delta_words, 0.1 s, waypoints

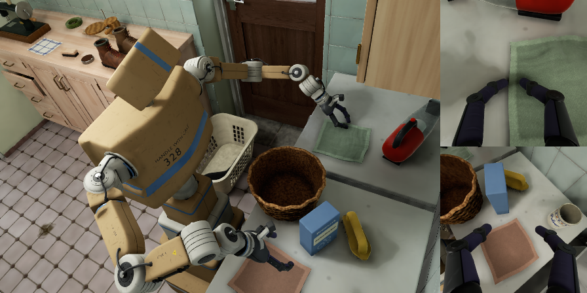R 1 927 420, 57 79 23, 37 0 -93, 78, tips 0 -48 146, 0 47 147. L 343 1124 1052, 61 73 -32, -47 0 -88, 19, tips 0 18 146, 0 -18 146. Camera 1139, -14 74 66, 98 18 0

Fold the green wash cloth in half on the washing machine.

R near 1 tipaway 0 open 1t500499500i500500500 L near 1 tipaway 0 open 1t500501501i500499500
